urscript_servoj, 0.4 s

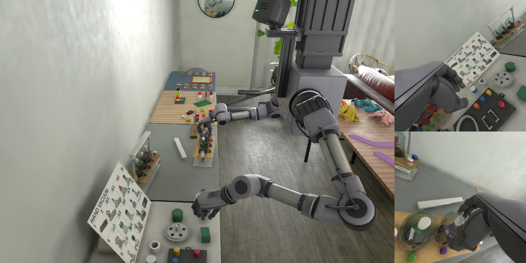R joints -11 39 92 10 -51 48, 421 -562 174, 1 -3 -100, 83 -56 3, 57, tips 16 8 124, 24 82 125, 5 78 125, -12 43 55, -28 40 51. L joints -31 59 134 25 -44 32, 399 350 323, 16 -5 -99, -95 25 -17, 23, tips 15 -28 124, 22 -66 125, 5 -66 125, -11 -40 66, -27 -38 60. Torso joints 688. Base. Camera 399 1171 1092, 4 -89 -46, -100 -5 1
servoj([-0.1990, 0.6851, 1.5982, 0.1767, -0.8873, 0.8328]) # right
rq_move(104) # right
set_thumb([0.016, 0.008, 0.124]) # right
set_index([0.024, 0.082, 0.125]) # right
set_middle([0.005, 0.078, 0.125]) # right
set_ring([-0.012, 0.043, 0.055]) # right
set_little([-0.028, 0.040, 0.051]) # right
servoj([-0.5374, 1.0336, 2.3313, 0.4354, -0.7618, 0.5602]) # left
rq_move(193) # left
set_thumb([0.015, -0.028, 0.124]) # left
set_index([0.022, -0.066, 0.125]) # left
set_middle([0.005, -0.066, 0.125]) # left
set_ring([-0.011, -0.040, 0.066]) # left
set_little([-0.027, -0.038, 0.060]) # left
set_torso([0.688])
set_base([0.000, 0.000, 0.0000])

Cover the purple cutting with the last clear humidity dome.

servoj([-0.1873, 0.6375, 1.5434, 0.1081, -0.8338, 0.8290]) # right
rq_move(143) # right
set_thumb([0.016, 0.014, 0.124]) # right
set_index([0.024, 0.078, 0.125]) # right
set_middle([0.005, 0.076, 0.125]) # right
set_ring([-0.012, 0.043, 0.056]) # right
set_little([-0.028, 0.039, 0.052]) # right
servoj([-0.5382, 1.0351, 2.3311, 0.4349, -0.7605, 0.5619]) # left
rq_move(192) # left
set_index([0.022, -0.065, 0.125]) # left
set_base([0.000, 0.000, 0.0001])
